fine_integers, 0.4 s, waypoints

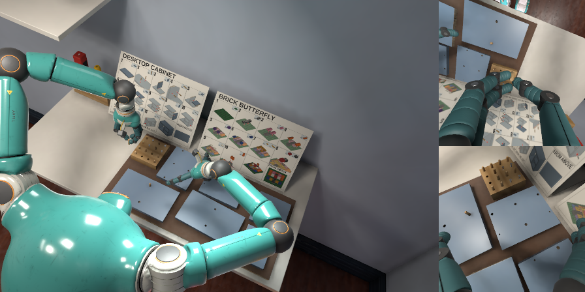R 482 -81 109, 22 61 -76, 92 -39 -4, 126, tips 0 -102 126, 12 102 129, -12 100 130. L 416 129 253, 0 0 -100, -27 96 0, 0, tips 0 9 145, 12 -9 147, -12 -5 146. Base. Camera -193 -351 1284, 58 14 -80, 41 -90 13
48207,-8121,10876,-21888,-14303,-7690,12610,0,-10233,12553,1152,10153,12907,-1152,10045,12982,41606,12915,25341,4247,-31104,-17,0,0,906,14522,1151,-925,14705,-1151,-542,14568,0,0,0

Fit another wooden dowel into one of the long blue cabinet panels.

49355,-14677,16457,-22785,-19503,-3616,12610,0,-10178,12554,1152,10244,12824,-1151,10219,12798,41579,12914,25333,4246,-31102,-13,0,0,720,14457,1151,-540,14571,-1151,-530,14571,-25,7,-1
